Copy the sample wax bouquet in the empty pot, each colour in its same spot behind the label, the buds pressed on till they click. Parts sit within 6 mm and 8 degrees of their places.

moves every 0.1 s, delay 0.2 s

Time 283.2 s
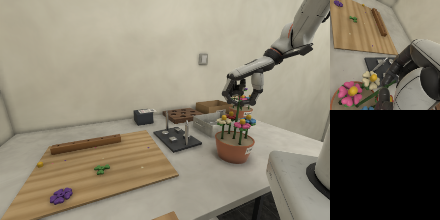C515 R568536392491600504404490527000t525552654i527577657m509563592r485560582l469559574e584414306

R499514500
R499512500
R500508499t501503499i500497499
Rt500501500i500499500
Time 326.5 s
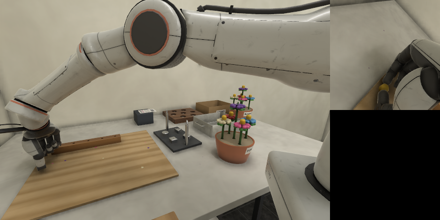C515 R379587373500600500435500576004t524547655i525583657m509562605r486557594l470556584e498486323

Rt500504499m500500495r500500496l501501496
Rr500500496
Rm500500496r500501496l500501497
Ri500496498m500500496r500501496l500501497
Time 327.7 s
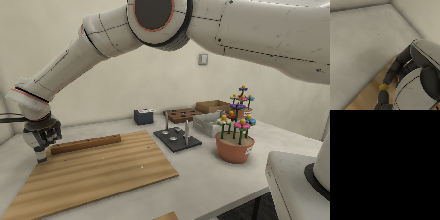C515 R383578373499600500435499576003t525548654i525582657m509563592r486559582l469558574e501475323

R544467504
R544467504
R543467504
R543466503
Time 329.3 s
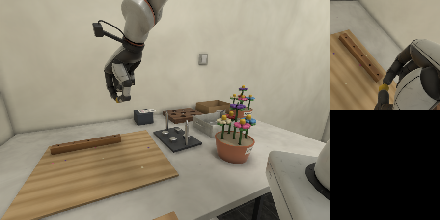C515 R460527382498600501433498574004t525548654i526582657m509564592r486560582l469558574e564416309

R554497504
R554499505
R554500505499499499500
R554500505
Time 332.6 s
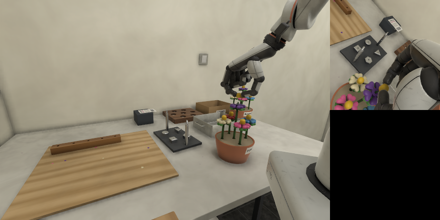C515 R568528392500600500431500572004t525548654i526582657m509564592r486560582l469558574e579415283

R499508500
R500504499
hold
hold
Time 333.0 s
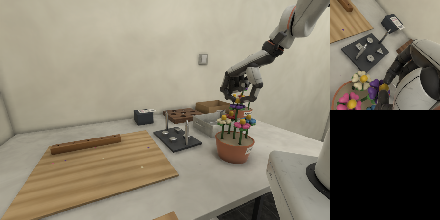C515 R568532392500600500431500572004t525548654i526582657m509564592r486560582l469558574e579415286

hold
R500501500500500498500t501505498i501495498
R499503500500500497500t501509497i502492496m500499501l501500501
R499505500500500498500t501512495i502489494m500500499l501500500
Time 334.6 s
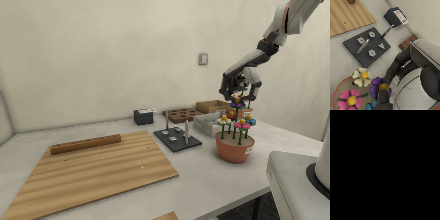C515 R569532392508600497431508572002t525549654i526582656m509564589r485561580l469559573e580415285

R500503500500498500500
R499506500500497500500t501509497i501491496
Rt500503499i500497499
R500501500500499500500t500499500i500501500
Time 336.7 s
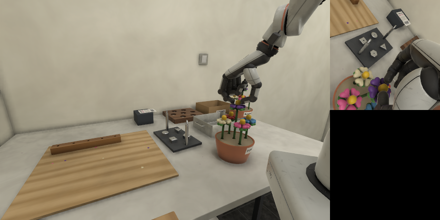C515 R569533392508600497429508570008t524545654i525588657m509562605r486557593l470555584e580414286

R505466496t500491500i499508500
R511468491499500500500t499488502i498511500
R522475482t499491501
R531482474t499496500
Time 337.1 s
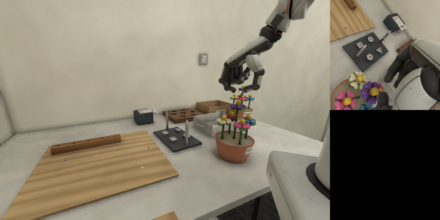C515 R569521391508600498429508570013t524542654i525591657m509562605r486557594l470555584e579416279

R536485471t500499499
R537487470
R533489473
R529490477
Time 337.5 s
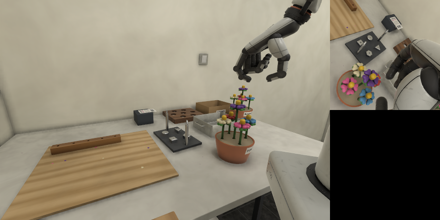C515 R582511382508600499429506570025t523534655i523600657m509562605r486557594l470555584e572419269

R521493484
R513496490
R506498495
hold
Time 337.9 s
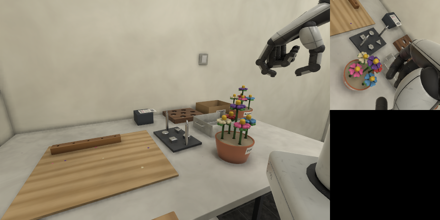C515 R594507372507600499429506570026t523533655i523600657m509562605r486557594l470555584e563420268

hold
hold
hold
hold
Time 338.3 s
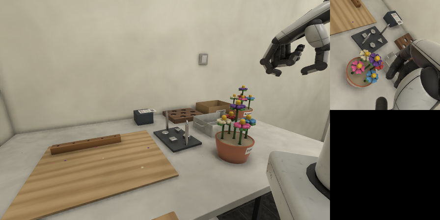C515 R596506371508600497429508570026t523533655i523600657m509562605r486557594l470555584e563420269

hold
hold
hold
hold
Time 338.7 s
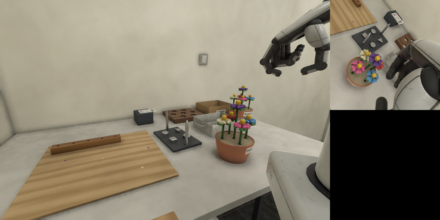C515 R596506371508600497429508570026t523533655i523600657m509562605r486557594l470555584e563420269

hold
hold
hold
hold
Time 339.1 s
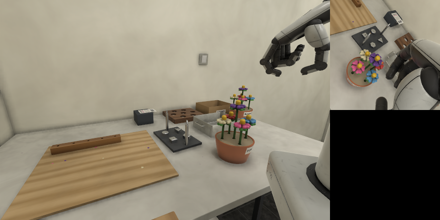C515 R596506371508600497429508570026t523533655i523600657m509562605r486557594l470555584e563420269

done
